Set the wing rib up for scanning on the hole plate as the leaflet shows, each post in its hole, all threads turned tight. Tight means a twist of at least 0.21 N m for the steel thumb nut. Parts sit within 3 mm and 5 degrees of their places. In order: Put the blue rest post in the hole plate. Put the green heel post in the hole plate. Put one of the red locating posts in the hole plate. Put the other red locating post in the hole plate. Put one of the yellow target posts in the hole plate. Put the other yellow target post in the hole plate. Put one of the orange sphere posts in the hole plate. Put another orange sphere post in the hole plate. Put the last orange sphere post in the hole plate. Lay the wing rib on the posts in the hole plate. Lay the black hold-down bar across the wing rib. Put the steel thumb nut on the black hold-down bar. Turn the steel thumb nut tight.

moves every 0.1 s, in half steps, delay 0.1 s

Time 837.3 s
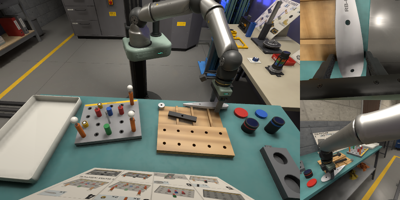C544 R579633375499600492503508600065e562543463

hold
R500500500502498501500
hold
R500500500500500500500
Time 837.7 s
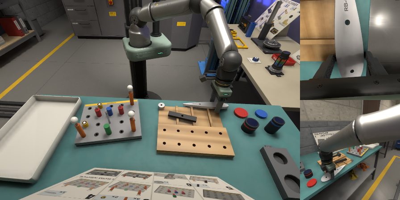C544 R579634375499600492502508600065e562543462

R500500500500500500460
R500500500500500500460
R501500498500500500490
R500500500500500500490
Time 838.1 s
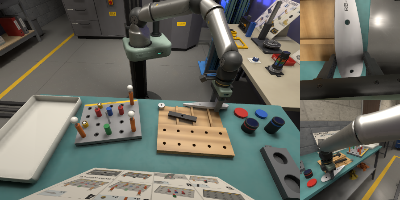C544 R579634375499600493502507600055e562543462

R498500499500500500490
hold
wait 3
R498480499e500494506
R494458498e496480511
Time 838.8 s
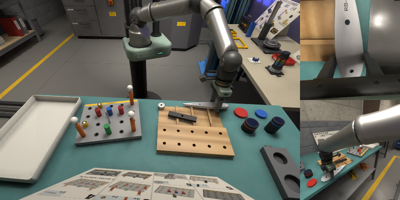C544 R578634375499600493502507600055e562543462

R471436497501498498500e486460504
R441424494504498499500e475446498
R415426490508498501500e466446487
R404436491508496501500e462450482
